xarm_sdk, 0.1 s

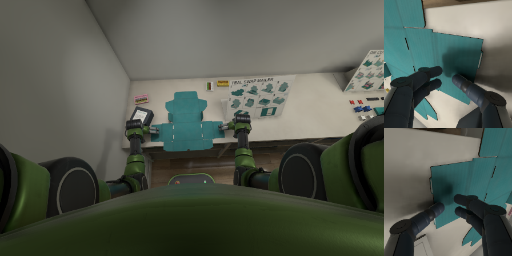R 471 -240 24, 18 53 -83, -11 85 52, 15, tips 0 -14 144, 12 18 146, -12 18 147. L 472 231 25, 18 -52 -83, 10 85 -51, 15, tips 0 15 144, 12 -17 147, -12 -17 147. Base. Camera 88 -3 978, 39 -2 -92, -6 -100 0
right.set_servo_cartesian([470.9, -240.1, 24.3, 148.0, 12.1, -179.8])
right.set_gripper_position(101)
right.move_thumb(0.0, -14.3, 143.6)
right.move_index(11.5, 17.8, 146.3)
right.move_middle(-11.5, 17.9, 146.8)
left.set_servo_cartesian([472.1, 231.1, 25.2, -148.3, 12.2, -179.4])
left.set_gripper_position(104)
left.move_thumb(0.0, 15.1, 144.2)
left.move_index(11.5, -17.5, 146.7)
left.move_middle(-11.5, -17.5, 146.7)
base.move(0.0, 0.0, 0.0)

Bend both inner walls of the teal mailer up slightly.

right.set_servo_cartesian([470.4, -241.8, 21.6, 148.0, 11.9, -179.8])
right.set_gripper_position(183)
right.move_thumb(0.0, -25.7, 146.6)
right.move_index(11.5, 18.1, 146.4)
right.move_middle(-11.5, 17.7, 146.9)
left.set_servo_cartesian([471.4, 228.1, 21.2, -148.0, 12.0, -179.4])
left.set_gripper_position(174)
left.move_thumb(0.0, 25.6, 147.7)
left.move_index(11.5, -17.8, 146.8)
left.move_middle(-11.5, -17.8, 146.8)
base.move(-0.1, 0.0, 0.0)
